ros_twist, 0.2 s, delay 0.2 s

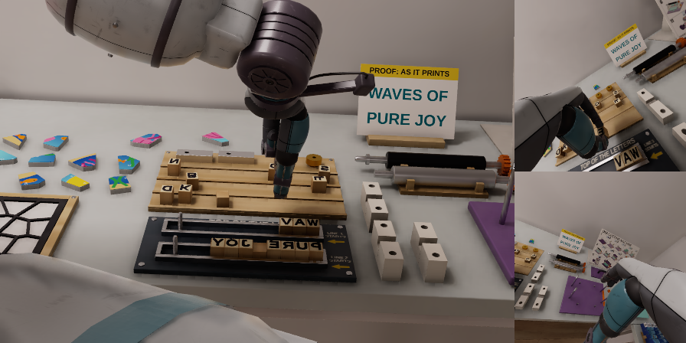R 774 -385 312, 0 0 -100, 100 0 0, 119, tips 21 -14 152, 30 130 154, 6 130 155. L 833 -4 70, 2 0 -100, -91 -41 -2, 5, tips 22 -40 153, 24 -77 155, 9 -55 80. Camera 26 -273 502, 84 32 -45, 37 -93 5

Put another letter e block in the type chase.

right_twist: {linear: {x: 0.000, y: 0.000, z: 0.000}, angular: {x: 0.00, y: 0.00, z: 0.00}}
right_gripper: {position: 0.119}
right_thumb: {thumb_x: 0.000, thumb_y: 0.000, thumb_z: 0.000}
right_index: {index_x: 0.000, index_y: 0.000, index_z: 0.000}
right_middle: {middle_x: 0.000, middle_y: 0.000, middle_z: 0.000}
left_twist: {linear: {x: -0.060, y: -0.006, z: -0.017}, angular: {x: 0.01, y: 0.02, z: 0.04}}
left_gripper: {position: 0.000}
left_thumb: {thumb_x: 0.000, thumb_y: 0.000, thumb_z: 0.000}
left_index: {index_x: 0.000, index_y: 0.000, index_z: 0.000}
left_middle: {middle_x: 0.000, middle_y: 0.000, middle_z: 0.000}
